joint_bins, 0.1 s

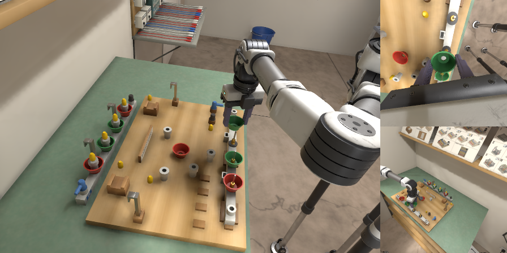R joints -63 98 86 140 83 86 -10, 548 -41 143, 1 0 -100, -92 -38 -1, 53. Torso joints 653. Base. Camera 638 628 652, 5 -77 -64, -99 -14 9

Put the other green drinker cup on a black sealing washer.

128 128 128 129 128 128 128 102 128 128 128 128
